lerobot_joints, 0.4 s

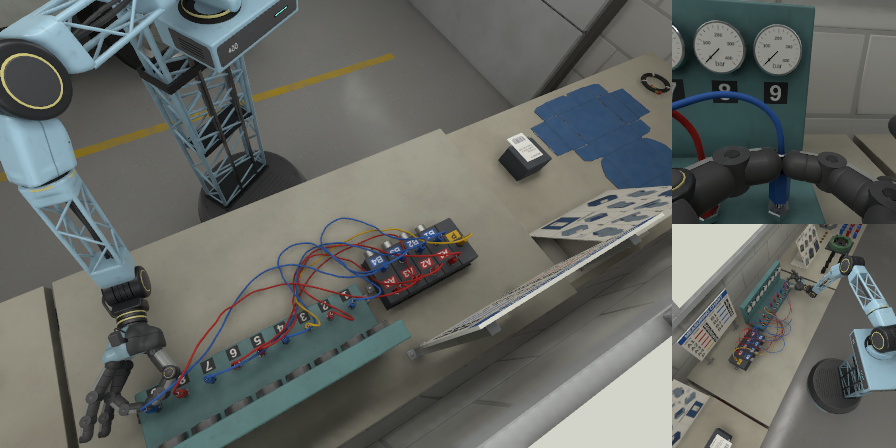R joints 80 81 15 80 -46 -65 93, 527 -814 108, 82 -57 -2, -57 -82 -1, 0, tips 0 -14 159, 30 95 176, 0 9 161, -30 95 176. Torso joints 724. Base. Camera 796 -588 907, -19 40 -89, 84 54 6
{"j1.pos": 80.2, "j2.pos": 81.1, "j3.pos": 14.9, "j4.pos": 80.1, "j5.pos": -46.0, "j6.pos": -65.2, "j7.pos": 93.3, "grip.pos": 0, "thumb_x.pos": 0.0, "thumb_y.pos": -14.1, "thumb_z.pos": 158.7, "index_x.pos": 30.3, "index_y.pos": 94.5, "index_z.pos": 175.9, "middle_x.pos": 0.0, "middle_y.pos": 8.8, "middle_z.pos": 160.6, "ring_x.pos": -30.3, "ring_y.pos": 94.5, "ring_z.pos": 176.1, "t1.pos": 723.6, "forward.pos": 0.0, "left.pos": 0.0, "turn_left.pos": 0.0}

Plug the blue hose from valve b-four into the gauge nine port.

{"j1.pos": 79.9, "j2.pos": 82.7, "j3.pos": 14.7, "j4.pos": 78.5, "j5.pos": -46.2, "j6.pos": -65.1, "j7.pos": 93.5, "grip.pos": 0, "thumb_x.pos": 0.0, "thumb_y.pos": 8.9, "thumb_z.pos": 141.7, "index_x.pos": 30.3, "index_y.pos": 93.9, "index_z.pos": 176.7, "middle_x.pos": 0.0, "middle_y.pos": -25.2, "middle_z.pos": 131.7, "ring_x.pos": -30.3, "ring_y.pos": 94.3, "ring_z.pos": 176.1, "t1.pos": 723.2, "forward.pos": 0.0, "left.pos": -0.1, "turn_left.pos": 0.0}
